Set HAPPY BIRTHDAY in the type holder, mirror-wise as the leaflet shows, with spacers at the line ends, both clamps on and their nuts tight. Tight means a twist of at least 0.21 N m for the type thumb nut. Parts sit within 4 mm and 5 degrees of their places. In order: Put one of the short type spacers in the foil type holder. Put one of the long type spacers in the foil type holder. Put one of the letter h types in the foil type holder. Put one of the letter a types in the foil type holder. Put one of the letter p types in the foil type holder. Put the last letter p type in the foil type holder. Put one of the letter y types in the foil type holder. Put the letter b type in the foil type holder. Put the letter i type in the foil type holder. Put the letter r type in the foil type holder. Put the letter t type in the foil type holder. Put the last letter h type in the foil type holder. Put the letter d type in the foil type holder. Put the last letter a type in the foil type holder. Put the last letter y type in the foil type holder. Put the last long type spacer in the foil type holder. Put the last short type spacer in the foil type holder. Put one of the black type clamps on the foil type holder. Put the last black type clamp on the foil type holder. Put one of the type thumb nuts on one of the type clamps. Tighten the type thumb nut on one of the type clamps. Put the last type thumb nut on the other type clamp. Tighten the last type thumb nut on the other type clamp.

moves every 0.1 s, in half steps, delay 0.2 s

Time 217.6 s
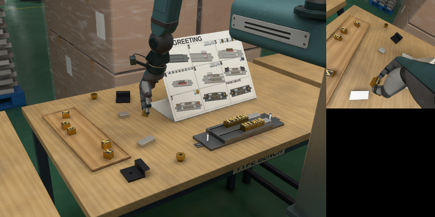C526 R491628513493585448490551586011t515527624i516563626m507544567e522484500

R602502496474600473500
R603500493477600470500
R600500490478600466500
R599500489480600462500
R597498487483600459500
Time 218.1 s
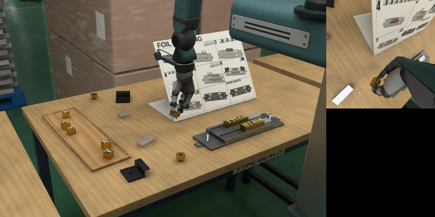C526 R517628513463578450566560545011t515527624i516563626m507544567e532483510

R599498486486598456500
R602498486486596454500
R607500487487594451500t501506499i500494499m500501499
R609502488487592451500
R601508489486582456500
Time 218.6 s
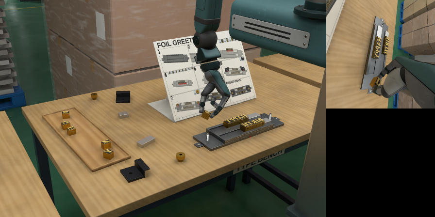C526 R543628511461588475589530465011t515527624i516563626m507544567e546485519

R586516492488566465500
R553524494493542477500
R523526496497520487500
R505516496
R499506498500502497500
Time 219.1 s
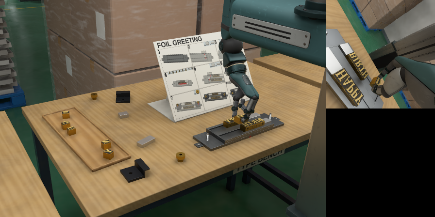C526 R565632510477596485560502420012t515527625i515563626m507544566e561493526

hold
hold
hold
hold
hold
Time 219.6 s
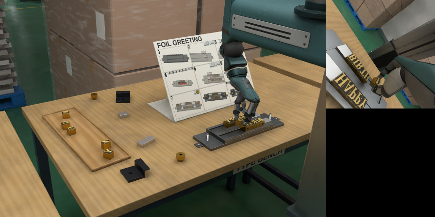C526 R565633510478596485558500419012t515527625i515563626m507544566e560494526

R501508502
R500516503
R500520503
R500518503502502499500
R500514500
R500512500
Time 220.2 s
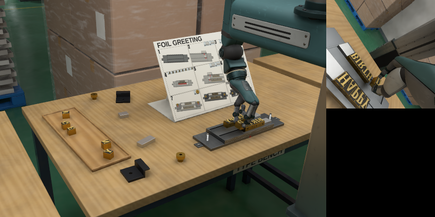C526 R565637510478596485558500419012t515527625i515563626m507544566e560498526

R498510501
R500508500
R503504500
R505502503500500503500
R507500505498500504500
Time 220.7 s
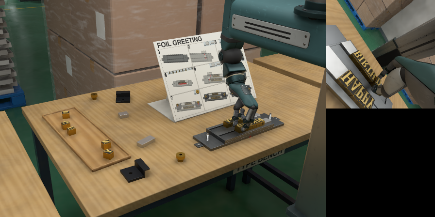C526 R565639510479597485558500418012t515527625i515564626m507544566e561500526

R507500505497500503500
hold
R501502502t501504499i501495498
Rt500501500i500498500
Rt500499500i500501500
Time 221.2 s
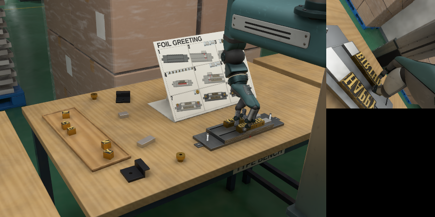C526 R566640511477596484558500418012t515527625i515564626m507544566e562501527

Rt501497500i500503500
Rt501495500i500505500
Rt500494500i500508499m500500502
Rt500499500i500505499
Rm500498505
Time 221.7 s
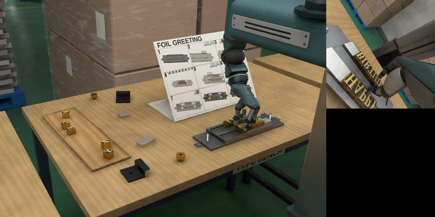C526 R566640511477596484558500418018t515523625i515568626m507544566e563501527

Ri500499500m499500505
Rm499500505
Rm500500502
Rm500500502
hold
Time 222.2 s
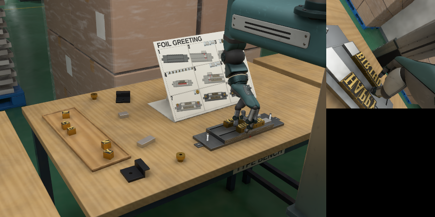C526 R566640511477596484558500418019t515523625i515571626m506543573e563501527

hold
R500488500t500499500i500501500
R498474501501496502500
R493462504506484516500
R488460505512466529500
R482466507519444544500
R479474510525428553500
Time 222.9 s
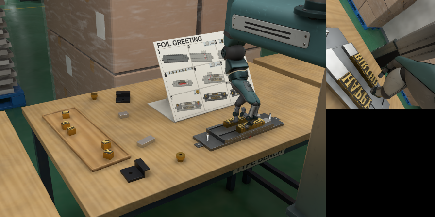C526 R565634511471595485563507423021t515522625i515572626m506544574e563492526

R479482513529418552500
R478488514531412548500
R476492515532408541500
R476492515534408534500
R475492514534406527500
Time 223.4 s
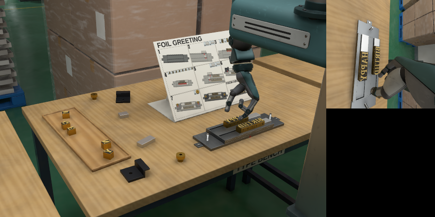C526 R559629514446580475584552484021t515522625i515572626m506544574e563482525

R474494512535404520500
R474494512537404515500
R472494511539404509500
R471494509539404503500
R468494506541404499500
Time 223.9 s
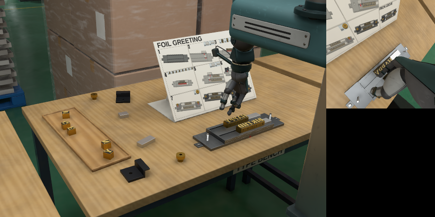C526 R552627517461582458550558565021t515522625i515572626m506544574e559479523

R467494502543404495500
R467494502545406490500
R466496500546408486500
R466496498548410482500
R468498496551412480500
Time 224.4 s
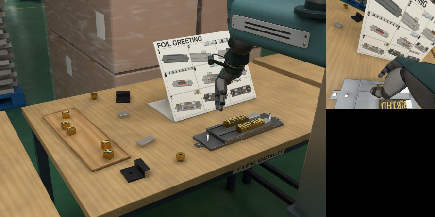C526 R546625519498596474478525594021t515522625i515572626m506544574e550481520

R468498496554414477500
R466500495556418476500
R466500498559424473500
R467502499554434474500
R470502499547446478500
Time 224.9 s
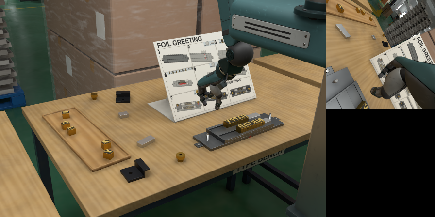C526 R539625521519594528418499557021t515522625i515572626m506544574e539492516

R474500501532464485500
R480498504519480491500
R487500503509490498500
hold
R500500500500500500500
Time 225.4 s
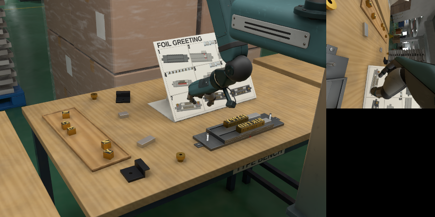C526 R532624523515577562403500524021t515522625i515572626m506544574e534499513

hold
R500500500 B500500501
B500500510
B500500527
R499500498 B500500546
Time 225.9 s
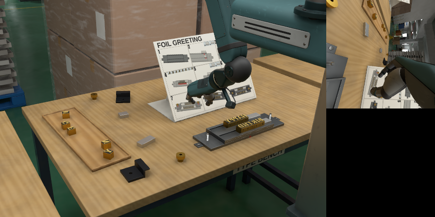C526 R532624523515577562403500523021t515522625i515572626m506544574e533499512

B500500558
B500500564
R500500500500500500500 B500500561
B500500550
B500500533
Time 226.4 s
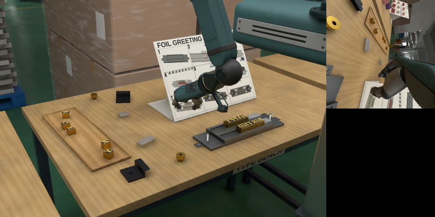C526 R516624510503577564400500505021t515522625i515572626m506544574e518499499

B501500514
R501500502 B510500502
B526500498
B541500499
B551500500
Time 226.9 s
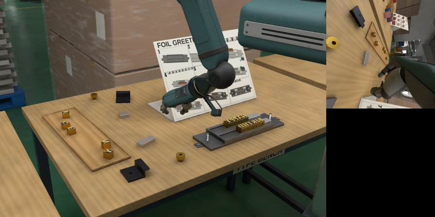C526 R509624505498577564400500497021t515522625i515572626m506544574e511499498

B553500500
B547500500
B536500500
B520500500
hold
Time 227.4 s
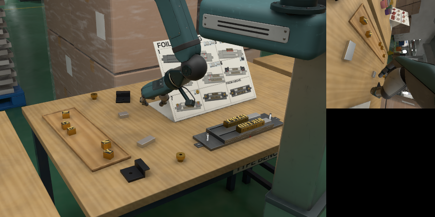C526 R490624522498577564400500497021t515522625i515572626m506544574e493499514

hold
hold
hold
hold
hold
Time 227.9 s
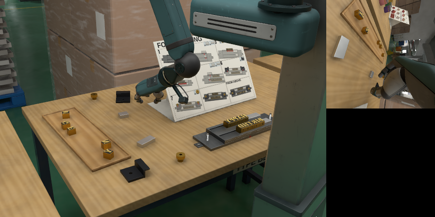C526 R488624524498577564400500497021t515522625i515572626m506544574e492499515

hold
R489500502500498500500
R470502505500496500500
R443504510500492500500
R418504512500490500500
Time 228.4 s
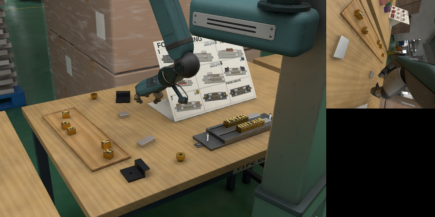C526 R486624524498577564400500496021t515522625i515572626m506544574e491498514

R394504518500488500500
R377506519500486500500
R367506520500486500500
R364506517498488501500
R364506517498490501500
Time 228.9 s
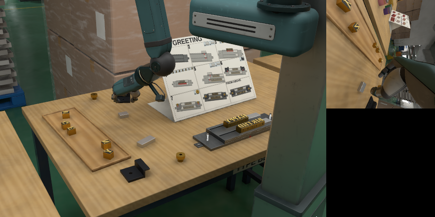C526 R461626529491577564401500486021t515522625i515572626m506544574e486495506

R364506517497490500500
R367508517500490500500
R371516516500492500500
R391532512498494501500
R419544507498496501500
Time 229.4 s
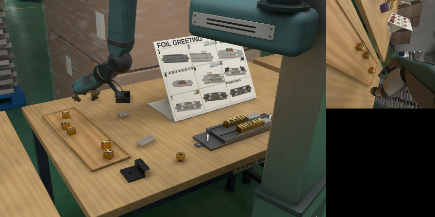C526 R426628535486577562403500477021t515522625i515572626m506544574e482502500

R456546501
R485536497
R497520497
hold
hold
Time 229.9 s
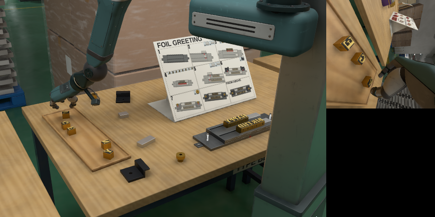C526 R412638537484577561403500475021t515522625i515572626m506544574e483516498

hold
hold
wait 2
R502504506
R504510510499502498500
R505516509
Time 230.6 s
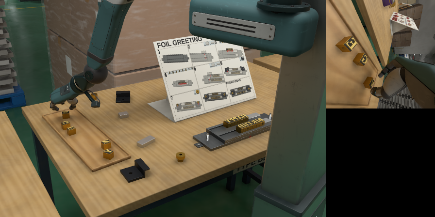C526 R412638537484577562403500475021t515522625i515572626m506544574e483516498

R503518503
R500522500
R500522500t500506500i500494500
R500514500
Rt500506500i500494500
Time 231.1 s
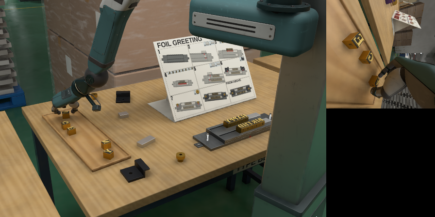C526 R412643538485578561403500476019t515523625i515571626m506544574e484522498

Rt500505500
Rt500505500i500499500
Rt500501499i500497499
Rm500500499
hold
hold
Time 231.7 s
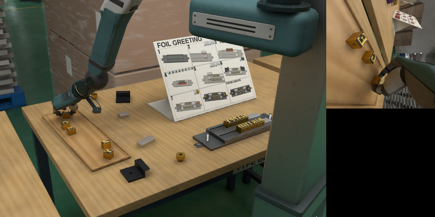C526 R412644538485578561403500476011t515529625i515566626m506544574e485523498

Rm500500499
hold
Rt500504500i500497500
R500498500t500506499i501495499m500500498
R500494500m500500497
R500484500t500506499i501494499m500500497
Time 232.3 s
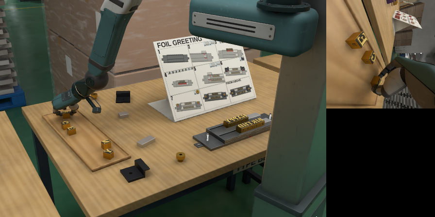C526 R412644538485578561403500476011t516528624i515566626m506544572e485523498

R503470500m500500497
R513448497494504500500m500500497
R530430492485512497500
R564434485469526495500m500500498
R597452477457540493500
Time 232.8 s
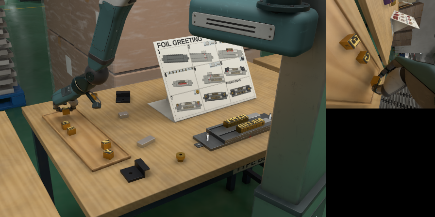C526 R414636537486579560403500478011t516529625i516565626m506544568e482509499

R618472475446554489500
R625488474440564486500
R624498475439574484500
R624500478440582483500
R622500482443588480500
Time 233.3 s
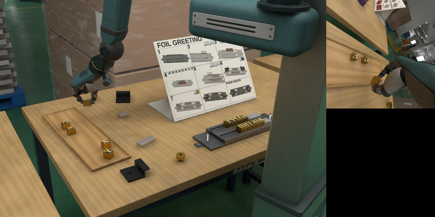C526 R441628529511597522402506519011t516529625i516565626m506544566e486488504

R618502483448592479500
R613502487452594478500
R611504488458594476500
R611504491461596473500
R611504488464598470500
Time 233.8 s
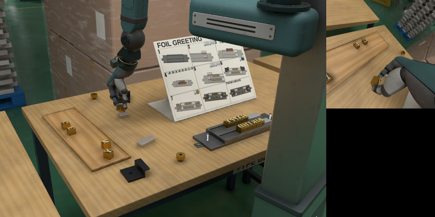C526 R470628521519591462446541573011t515529625i516565626m506544566e493482513

R610504487470598468500
R610504487474598467500
R609502485476598466500
R605502484477596461500
R605502481477596459500
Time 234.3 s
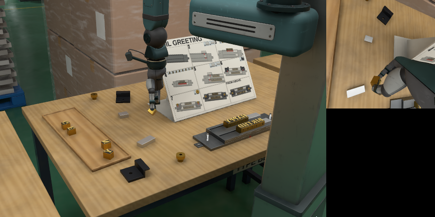C526 R497628517492574433527566570011t515529625i516565626m506544566e505482526

R604500479481596456500
R604498476482596455500
R604500476481594453500
R605500478479592455500
R606500479479592455500
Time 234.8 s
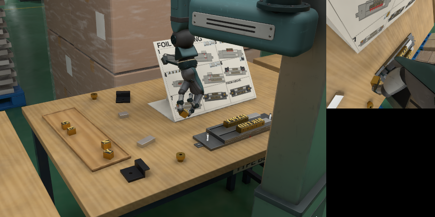C526 R524628513462571441586551507011t515529625i516565626m506544566e524486538

R608500478476594454500
R608502478475592458500
R598510479476582466500
R582518482479570473500
R550524488487544482500
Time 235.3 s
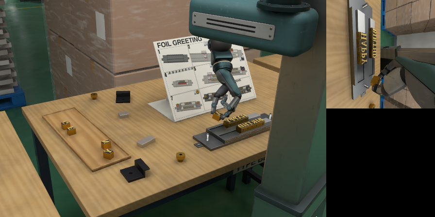C526 R552628509450579464571513431011t515529625i516565626m506544566e559493547

R522526494492520491500
R503518497496506495500
hold
hold
Rt501505498i500494498
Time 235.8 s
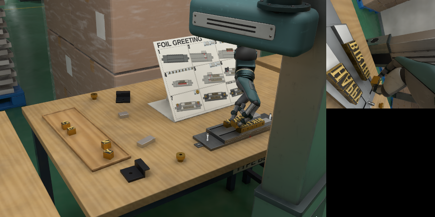C526 R561633508449581471550500413011t515529625i516565626m506544566e570500546

hold
hold
hold
hold
R501510502500500503500
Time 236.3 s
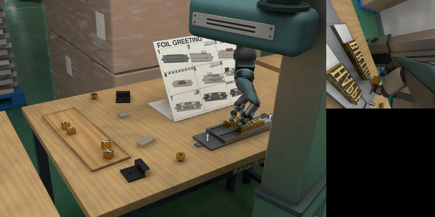C526 R561633508450581471550500413011t516528624i515565625m506544566e570500546

R501520502498498504500
R501524502498498504500
R501524502498498504500
R501518502
R501512502
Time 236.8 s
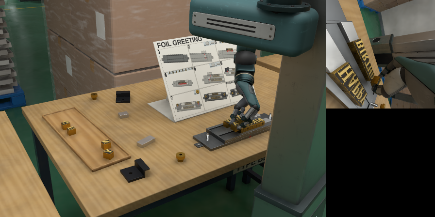C526 R561638508448579469551500414011t516528624i515565625m506544566e571505546

R500508500
R500508500
R503506503498500501500
R507504505497500505500
R508502503497500508500
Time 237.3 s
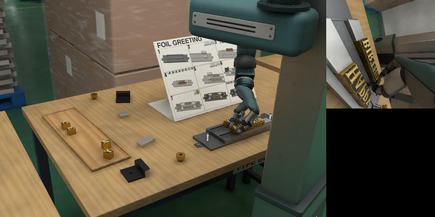C526 R561640508447579469551500414011t516529624i515565625m506544566e571508545

R510500505497500508500
R505500503
R501502502t500504499i501496499
Rt500501500i500499500
Rt500499500i500501500
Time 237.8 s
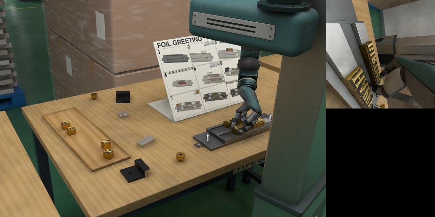C526 R563641509443575467551501414011t516529624i515565625m506544566e574510545

R500500500t501497500i500503500
Rt501496500i500504500
Rt500497500i500503500
Ri500502500m500500502
Rt499499500m500500506
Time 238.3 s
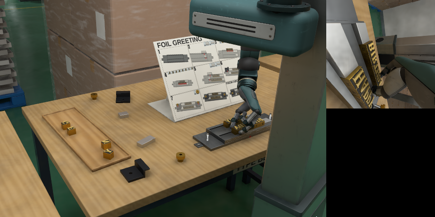C526 R563641509443575467551501414017t516525624i515570626m506544566e574510545

hold
Rm500500502
Rm500500501
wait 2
R500488500t500498500i500501500m500500501
R496472498500498500500m500500502
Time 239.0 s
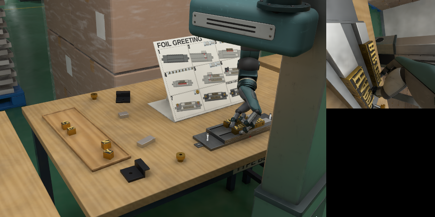C526 R563641509443575467551501414018t515524624i515571626m506543572e574510545

R479454494507484505500
R457444487515468511500
R426452479524442519500
R406470470531422526500m500500501
R400486467533410532500
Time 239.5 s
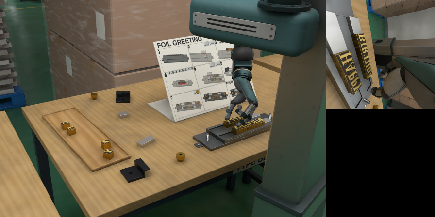C526 R554630506446575462569513428020t515522624i515572626m507543573e561496547

R406496470531408536500
R413500472530408538500
R415500475528408539500
R415500475527408540500
R415500475525408542500
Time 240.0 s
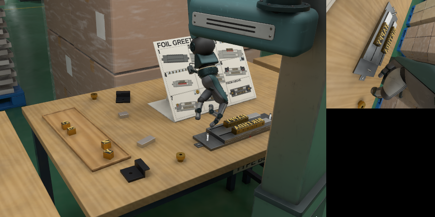C526 R530629498462574444587549506020t515522624i515572626m507543574e519487536

R415500475524408540500
R415500475524408540500
R414500477525408542500
R412498475527408540500
R407498472530408540500
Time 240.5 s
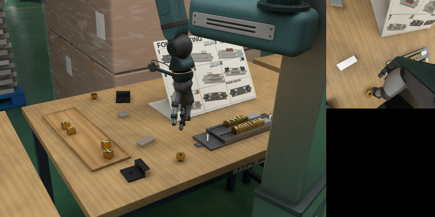C526 R508629490486578438530562572020t515522624i515572626m507543574e493484514

R402498466531410542500
R397500460532412541500
R390500455535412541500
R383502450538416541500
R382510449537424540500
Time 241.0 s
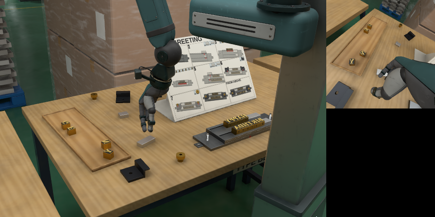C526 R483629482501591458446536576020t515522624i515572626m507543574e480486493

R401528456532440533500
R424542468525458526500
R457544481514476517500
R483536493507490508500
R499520498501498504500
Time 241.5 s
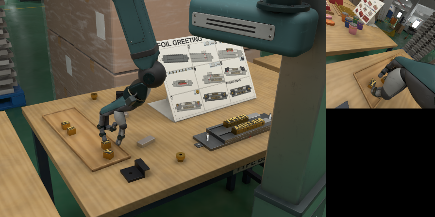C526 R461636474492598481411502545020t515522624i515572626m507543574e475498478

hold
R500502500
R500502500500500500500
hold
hold
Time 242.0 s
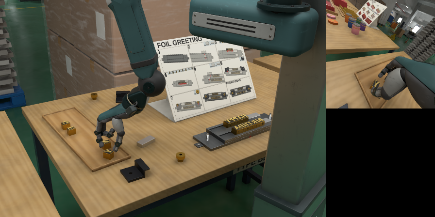C526 R461638474491598481410500544020t515522624i515572626m507543574e475501477

hold
R500510503
R500520503500502500500
R500524503
R501524504500502500500t500504501i500494500
hold
R501506502t500504500i500494500
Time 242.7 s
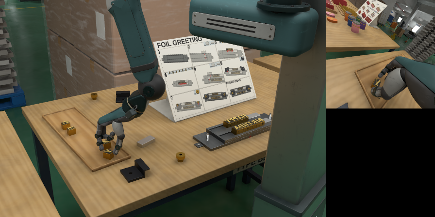C526 R461642474491598481411500545020t515522624i515572626m507543574e475506478

Rt500506500i500494500
Ri500499500
Rt500502500
Ri501496499m500500499
R499500498506490498500i500495499
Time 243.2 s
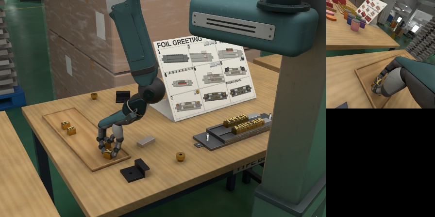C526 R461644474490598481411500545012t515528625i515566626m507543574e475506478

R497500497516478494500t500500499
R498500494529458491500t500501499m500500499
R496498493539442490500
R498500491546432492500
R499500490547434496500
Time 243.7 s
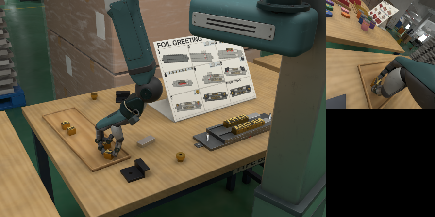C526 R460644474499600498402499519012t516527624i515564626m507543573e475504476

R502500493537448500500
R502500496524466503500
R502500496513484502500
hold
hold
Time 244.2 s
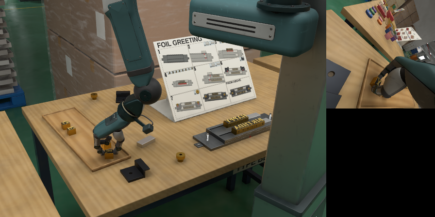C526 R460643474494597526402500479012t516526624i515564626m507543573e474505472

R500500500
R500500500500500500500t500504499i501497499m500500499
R500498500t500507499i501495499m500500497
R500496500i501494499
R500486500m500500497
